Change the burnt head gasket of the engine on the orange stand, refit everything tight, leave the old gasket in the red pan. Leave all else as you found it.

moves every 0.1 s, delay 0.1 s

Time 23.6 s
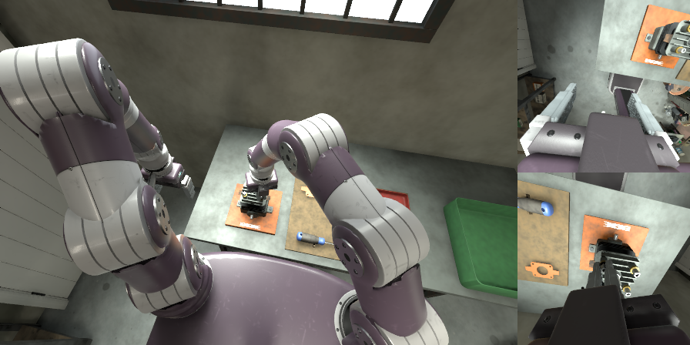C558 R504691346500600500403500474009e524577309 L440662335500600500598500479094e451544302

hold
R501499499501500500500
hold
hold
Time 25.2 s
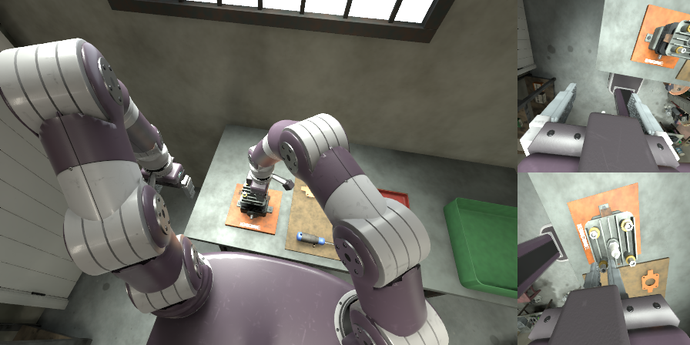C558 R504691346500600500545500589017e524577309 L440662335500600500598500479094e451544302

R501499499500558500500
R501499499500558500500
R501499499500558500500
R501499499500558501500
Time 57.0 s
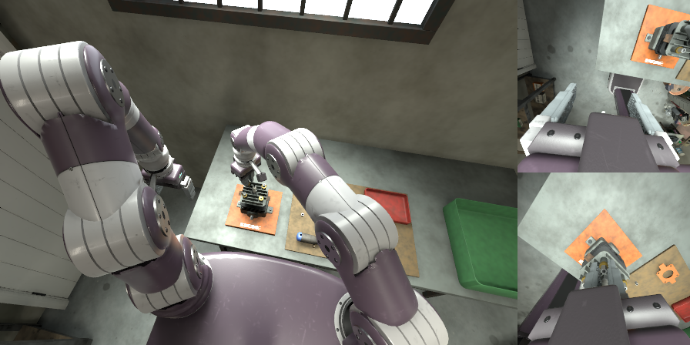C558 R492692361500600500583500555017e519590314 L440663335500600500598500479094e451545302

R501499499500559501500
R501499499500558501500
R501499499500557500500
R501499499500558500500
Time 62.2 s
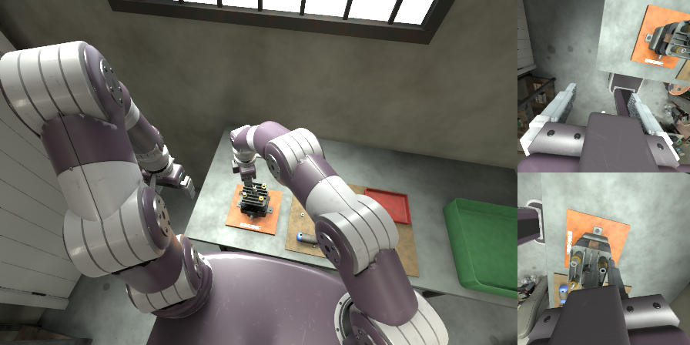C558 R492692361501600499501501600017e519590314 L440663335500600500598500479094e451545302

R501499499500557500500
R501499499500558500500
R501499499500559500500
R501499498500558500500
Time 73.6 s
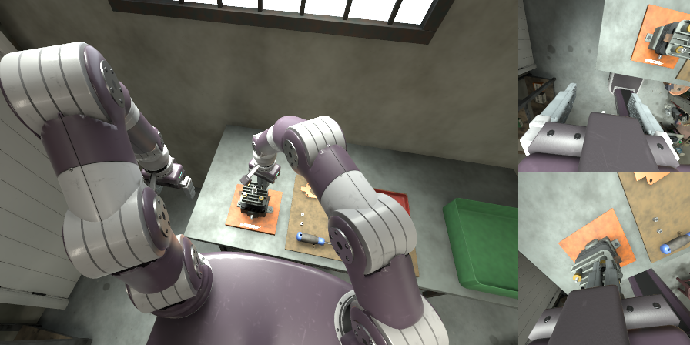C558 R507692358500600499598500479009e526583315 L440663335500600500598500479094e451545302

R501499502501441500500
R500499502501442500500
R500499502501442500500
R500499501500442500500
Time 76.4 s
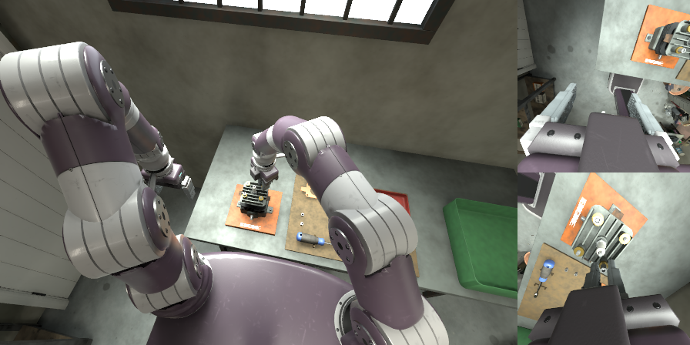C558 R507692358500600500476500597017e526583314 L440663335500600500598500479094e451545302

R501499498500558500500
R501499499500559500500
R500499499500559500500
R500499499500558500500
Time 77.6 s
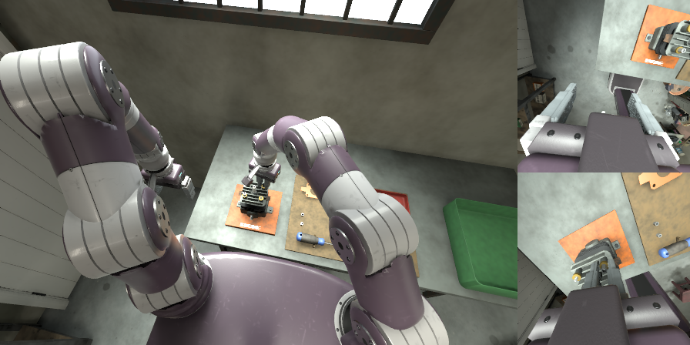C558 R507692358500600500576500436017e526583314 L440663335500600500598500479094e451545302

R501499499501558500500
R501499499500558500500
R501499499500558500500
R501499499500554500500
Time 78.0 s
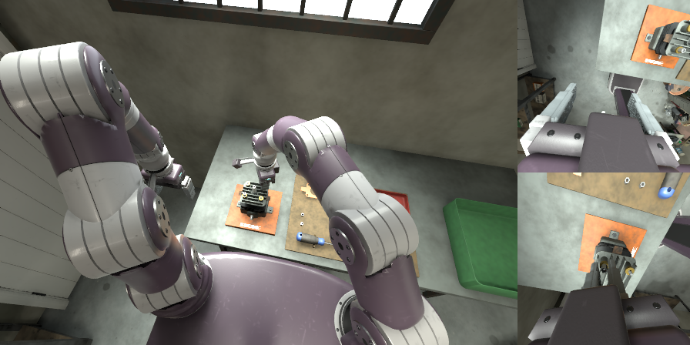C558 R507692358500600500500500400017e526583314 L440663335500600500598500479094e451545302

R500499499501534501500
R500499499501513500500
R501499498500502500500
hold
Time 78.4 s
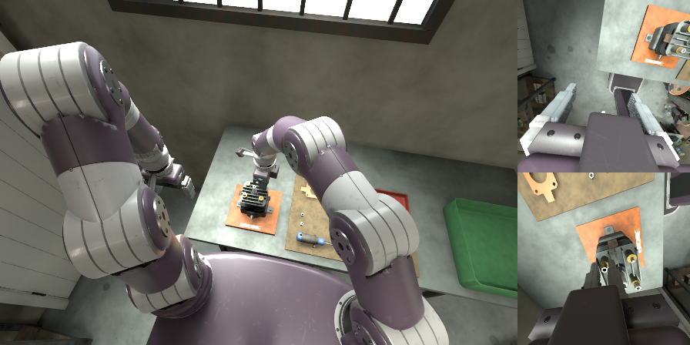C558 R507692358500600500470500405017e526583314 L440663335500600500598500479094e451545302

hold
R500499499500475500483
R500499499500451500500
R501499499500443500500
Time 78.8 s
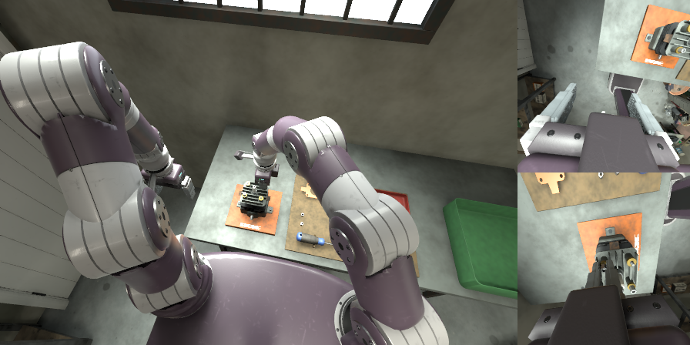C558 R507692358500600500505500400010e526583314 L440663335500600500598500479094e451545302

R501499499500442500500
R501499499500442500500
R501499499500442500500
R501499499500442500500
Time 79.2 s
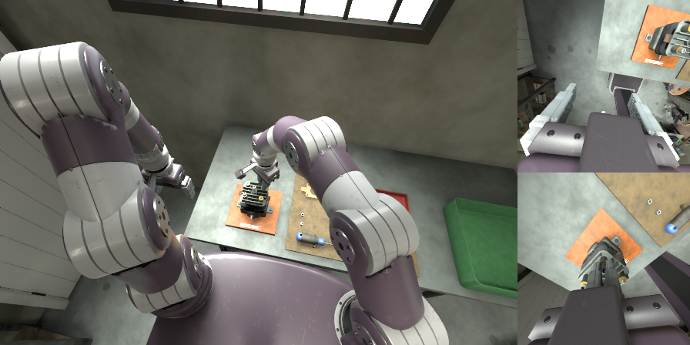C558 R507692358500600500579500439010e526583314 L440663335500600500598500479094e451545302

R501499499500441500500
R501499499500442500500
R501499499500442500500
R501499499500442500500
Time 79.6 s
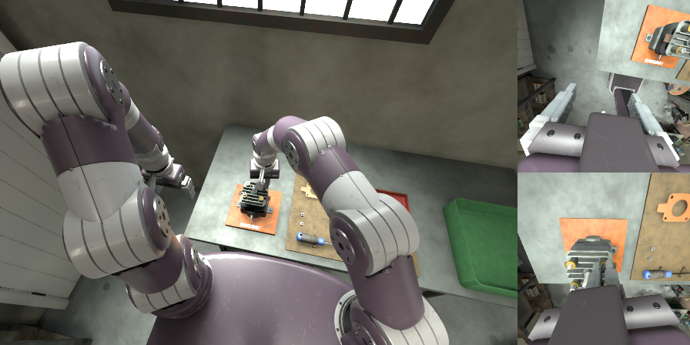C558 R507692358500600500598500522010e526583314 L440663335500600500598500479094e451545302

R500499499500442500500
R500499499500442500500
R500499499500442500500
R501499499500442500500
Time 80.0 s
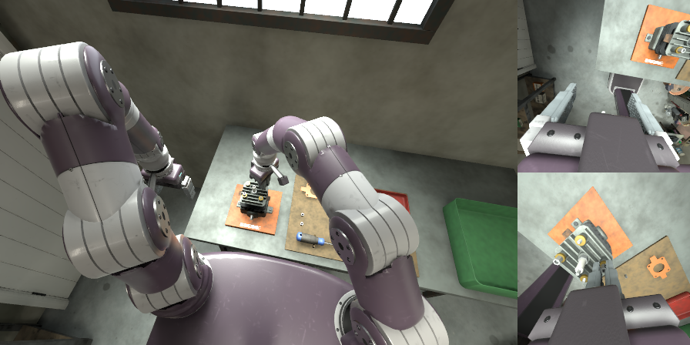C558 R507692358500600500546500589010e526583314 L440663335500600500598500479094e451545302

R501499499500442500500
R501499499500442500500
R501499499500442500500
R501499499500442500500
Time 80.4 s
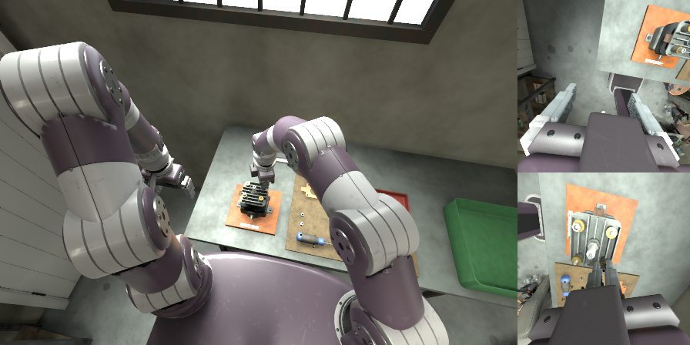C558 R507692358500600500462501592010e526583314 L440663335500600500598500479094e451545302

R501499499500442500500
R501499499500442500500
R501499499500442500500
R501499499500442500500
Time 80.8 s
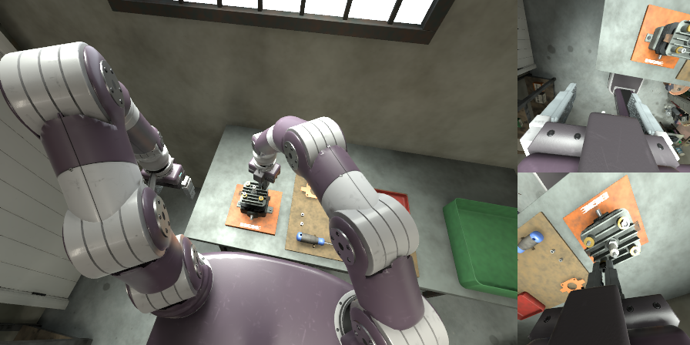C558 R507692358501600500405501530010e526583314 L440663335500600500598500479094e451545302

R501499499500446500500
R501499499501466500500
hold
R501499499500498500500
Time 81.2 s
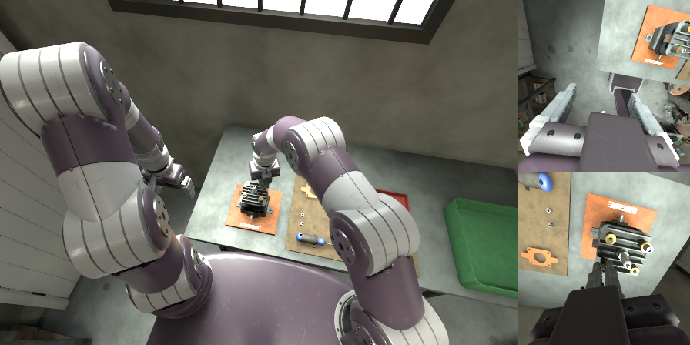C558 R507692358500600500402500479010e526583314 L440663335500600500598500479094e451545302

hold
hold
R501499499500525500510
R501499499500549500507
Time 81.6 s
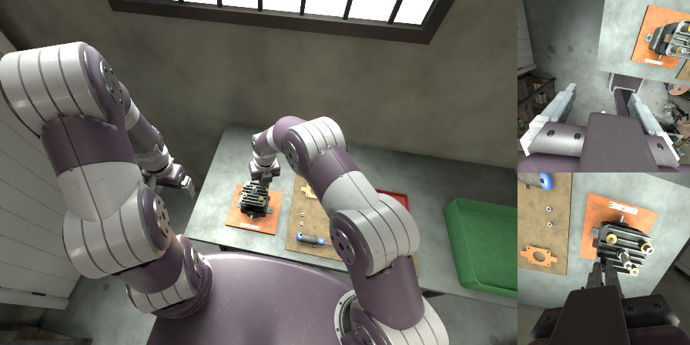C558 R507692358500600500400500504019e526583314 L440663335500600500598500479094e451545302

R501499499500558500500
R501499499500558500500
R500499499500558500500
R500499498500558500500
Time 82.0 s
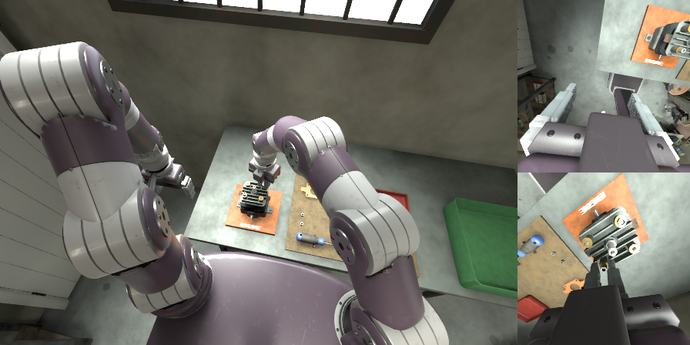C558 R507692358500600500430500571017e526584314 L440663335500600500598500479094e451545302

R501499498500558500500
R501499499500558500500
R501500499500558500500
R501500499500558500500
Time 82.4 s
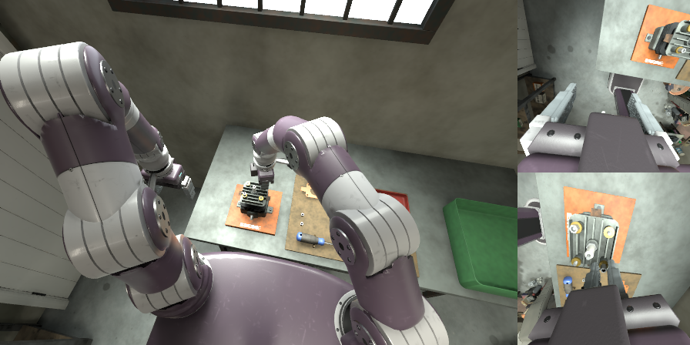C558 R507692358500600500520500598017e526584314 L440663335500600500598500479094e451545302

R501499498500558500500
R500499499500558500500
R500499499500558500500
R501499499500558500500
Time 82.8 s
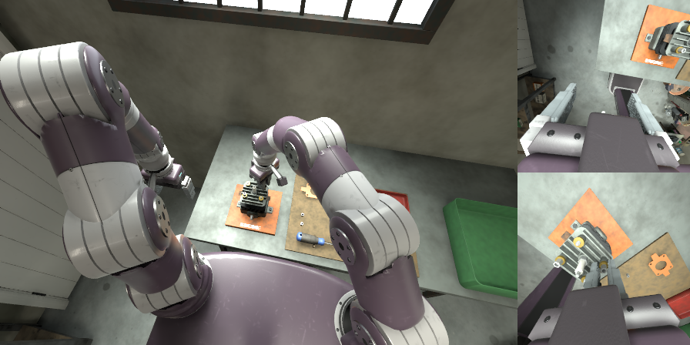C558 R507692358500600500583500556017e526584314 L440663335500600500598500479094e451545302

R501499499500558501500
R501499499500558501500
R501499499500558500500
R501499499500558500500
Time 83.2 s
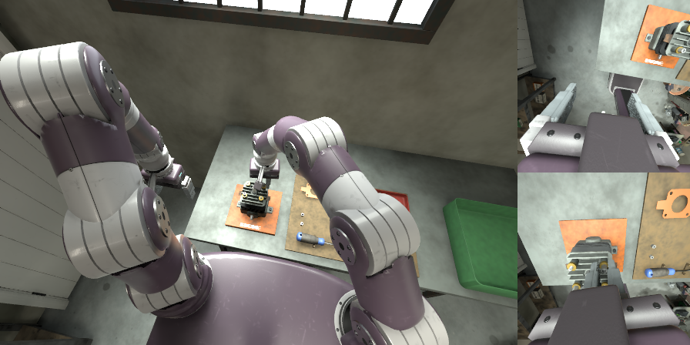C558 R507692358500600500596500473017e526584314 L440663335500600500598500479094e451545302

R500499498500558500500
R501499498500558500500
R501499499500558500500
R501499499501558500500
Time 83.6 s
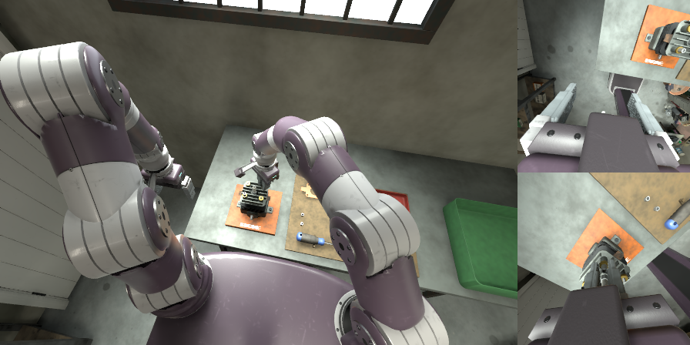C558 R507692358500600500542500409017e526584314 L440663335500600500598500479094e451545302

R501499499501558500500
R500499499500554501500
R500499499500534501500
hold
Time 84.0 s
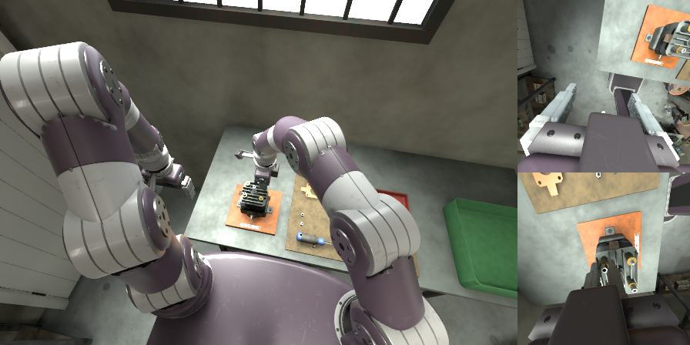C558 R507692358500600500469500405017e527583314 L440663335500600500598500479094e451545302

R501499499
hold
R501499499500496500483
R501499499500476500500
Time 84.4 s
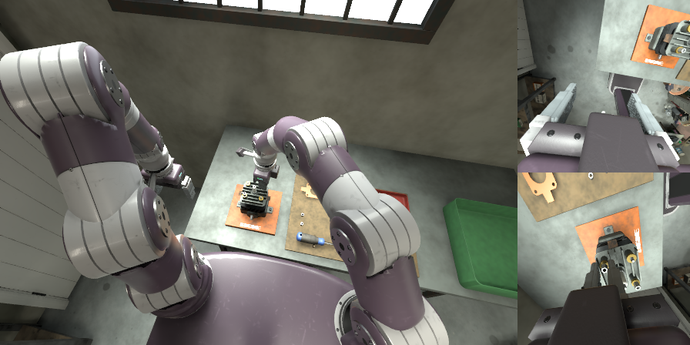C558 R507692358500600500471500404012e527583314 L440663335500600500598500479094e451545302

R501499499501454500500e498497503 Le500500500
R501499500501443500500
R501499500500442500500
R501499500500442500500
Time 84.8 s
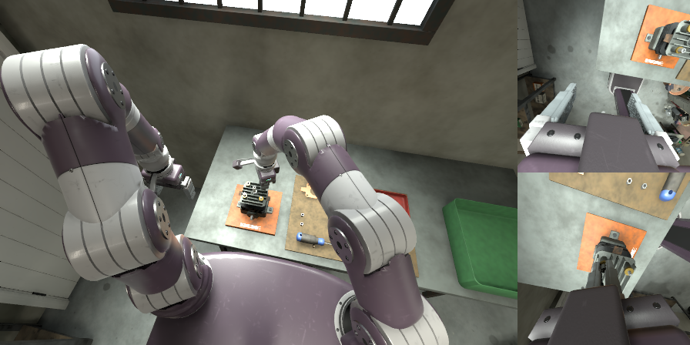C558 R507693358500600500546500411010e526583315 L440663335500600500598500479094e451545302

R501499500501442500500
R501499499501442500500
R501499499500442500500
R501499499500442500500
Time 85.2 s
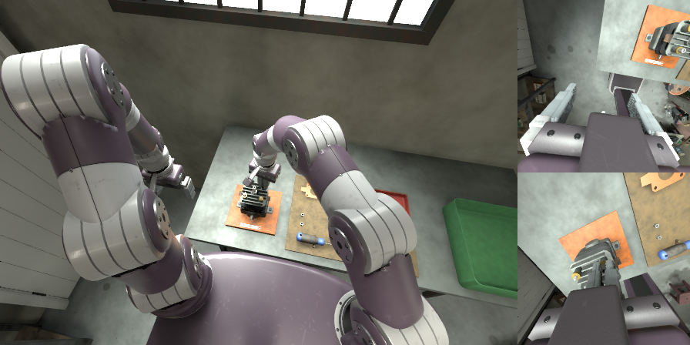C558 R507693358499600500597500478010e526583315 L440663335500600500598500479094e451545302

R501499499500442500500
R501499499500442500500
R501499499501442500500
R501499499501442500500
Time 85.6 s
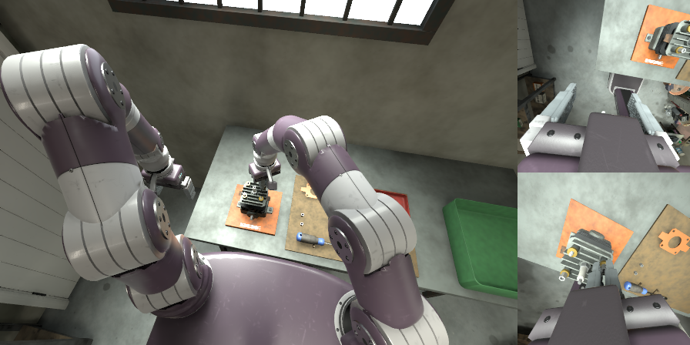C558 R507693358500600500580501560010e526583315 L440663335500600500598500479094e451545302

R501499499500442500500
R501499499500442500500
R501498499500442500500
R501498499501442500500
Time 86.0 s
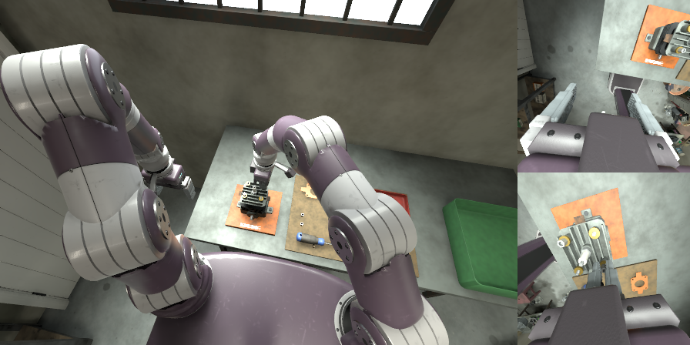C558 R507693358500600499506501600010e526583315 L440663335500600500598500479094e451545302

R501498499501441500500
R501498500501442500500
R501498500500442500500
R501498500501442500500
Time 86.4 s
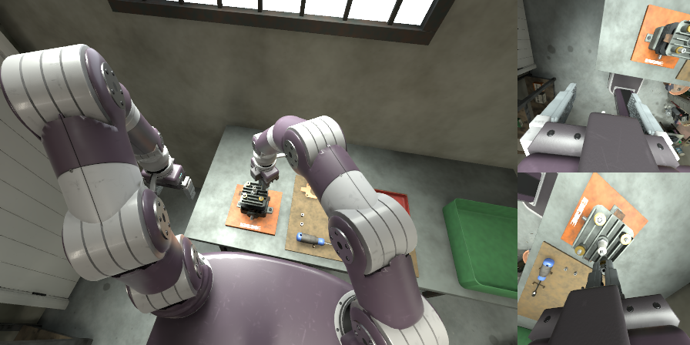C558 R507692358500600499427501568010e526583315 L440663335500600500598500479094e451545302

R501498500501442500500
R501498500501442500500
R501498500501446500500
R501498500501467500500
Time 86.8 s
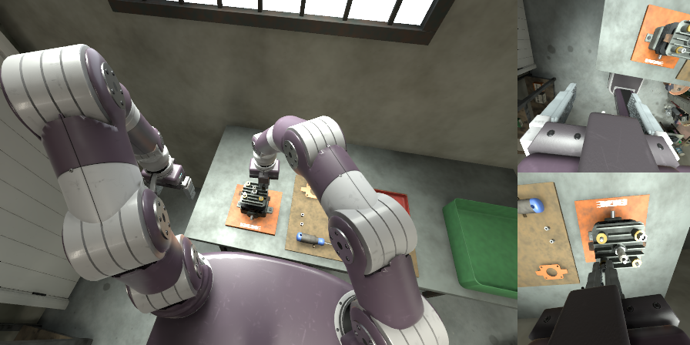C558 R507692358500600500400500490010e526583314 L440663335500600500598500479094e451545302

R501498500500488500500
hold
R501498500501500500500
hold
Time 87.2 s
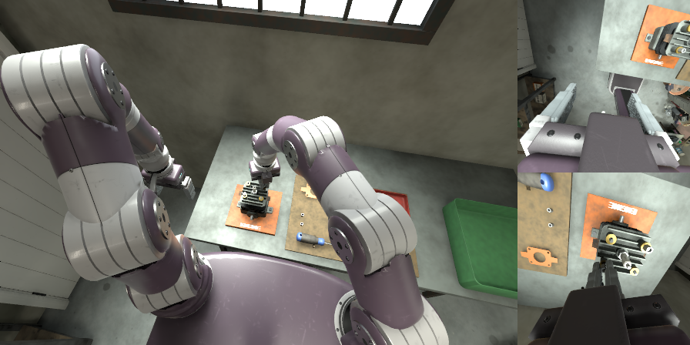C558 R507692358501600500402500479010e526583315 L440663335500600500598500479094e451545302

hold
R501498499500525500510
R501498499500549500507
R501499499500558500500
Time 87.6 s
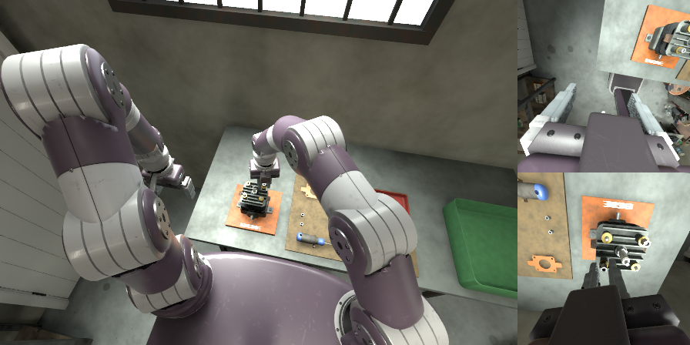C558 R507692358500600500401500514017e526583314 L440663335500600500598500479094e451545302

R501500499501559500500
R501500498500559500500
R500499498500558500500
R500499499500557500500
